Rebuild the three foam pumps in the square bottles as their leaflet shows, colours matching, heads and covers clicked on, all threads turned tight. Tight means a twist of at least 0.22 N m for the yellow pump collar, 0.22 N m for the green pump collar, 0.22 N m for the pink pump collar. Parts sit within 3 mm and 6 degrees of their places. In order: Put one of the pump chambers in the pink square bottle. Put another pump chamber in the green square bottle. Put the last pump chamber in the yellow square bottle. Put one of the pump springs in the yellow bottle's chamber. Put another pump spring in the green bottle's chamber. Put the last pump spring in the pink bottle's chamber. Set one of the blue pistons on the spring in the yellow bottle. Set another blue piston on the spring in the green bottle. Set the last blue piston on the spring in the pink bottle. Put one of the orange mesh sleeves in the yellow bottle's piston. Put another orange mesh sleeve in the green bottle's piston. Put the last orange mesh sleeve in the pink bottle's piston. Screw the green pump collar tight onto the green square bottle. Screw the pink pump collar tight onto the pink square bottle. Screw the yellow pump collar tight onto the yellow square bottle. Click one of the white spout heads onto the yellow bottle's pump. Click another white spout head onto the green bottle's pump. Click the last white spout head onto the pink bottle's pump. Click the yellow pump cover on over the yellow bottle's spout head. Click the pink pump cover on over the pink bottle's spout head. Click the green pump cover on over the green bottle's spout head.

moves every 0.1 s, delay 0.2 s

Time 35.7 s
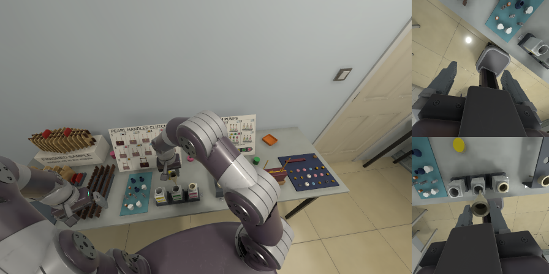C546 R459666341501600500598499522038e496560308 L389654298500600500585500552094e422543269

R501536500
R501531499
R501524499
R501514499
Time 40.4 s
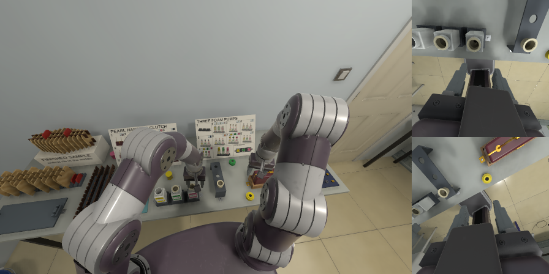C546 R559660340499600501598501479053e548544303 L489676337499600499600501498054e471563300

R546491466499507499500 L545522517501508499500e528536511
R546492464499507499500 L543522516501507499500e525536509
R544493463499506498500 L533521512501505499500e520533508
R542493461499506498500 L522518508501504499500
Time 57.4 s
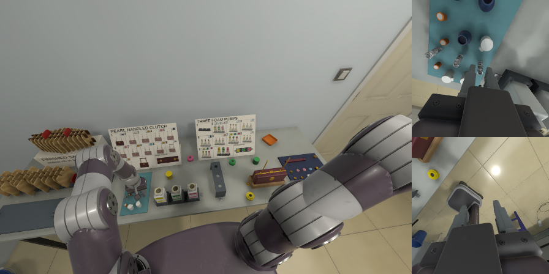C546 R607654301500600500590500456053e568543284 L407714342500600500595500531021e417593315

hold
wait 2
L499488499
L500475499
L504463498
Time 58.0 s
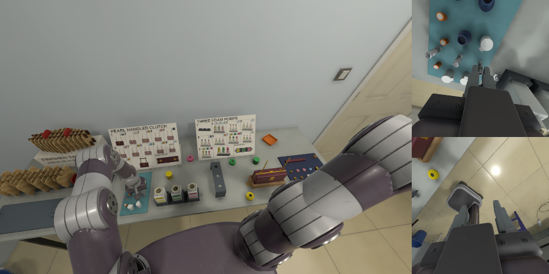C546 R607654301500600500590500456053e568543284 L407714342500600500595500531011e417593315

L510456497
L517455497
L524459496
L530462495
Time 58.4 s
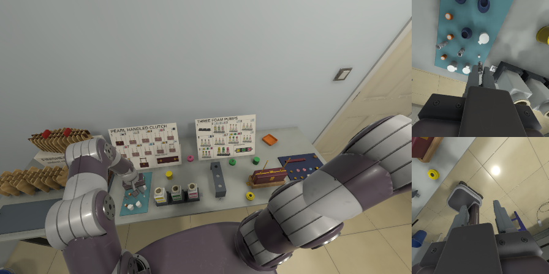C546 R607654301500600500590500456053e568543284 L409700341500600501595500531011e420581311

L535466494
L539473494
L540480493
L531493494
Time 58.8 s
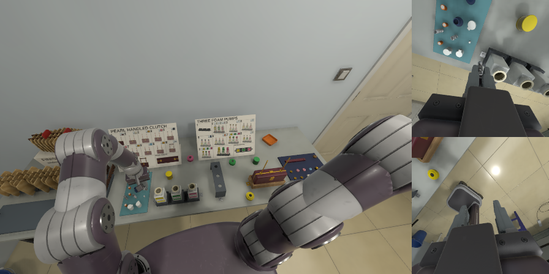C546 R607654301500600500590500456053e568543284 L421684340500600501595500531011e430567305

L520504496
L510506498
hold
hold
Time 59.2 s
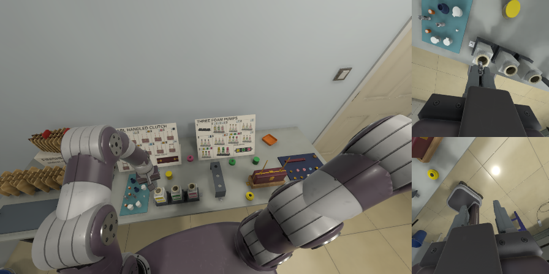C546 R607654302500600500590500456053e567543284 L435681338500600500595500531011e438563304

L499500499
hold
L499504500
L500508500
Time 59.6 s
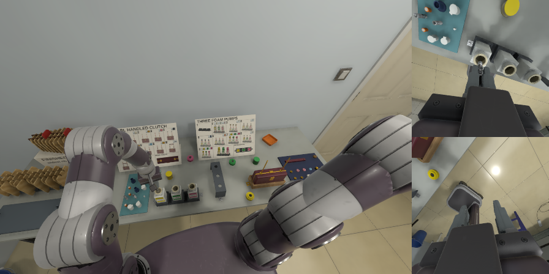C546 R607654301500600500590500456053e567543284 L435681338500600500595500531011e438563304

L500513500
L499515499
Re500501500 L499516499e499511512
L499516499
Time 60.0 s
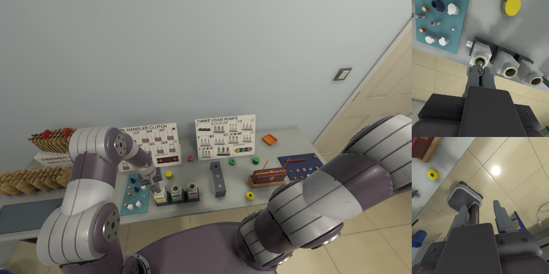C546 R607654301500600500590500456053e567543284 L435685338500600500595500531011e438567307

L500516499
L499514499
L499509499
hold
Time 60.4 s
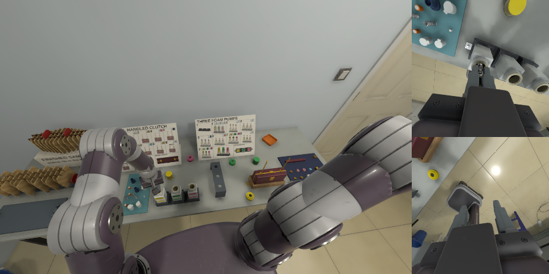C546 R607655301500600500590500456053e567543284 L435693338500600500595500531011e438572311

hold
hold
hold
L500499499500500500511
hold
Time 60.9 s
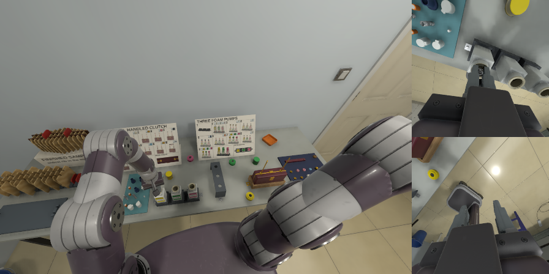C546 R607655301500600500590500456053e567543284 L435694338500600500595500531011e437573311

hold
hold
hold
hold
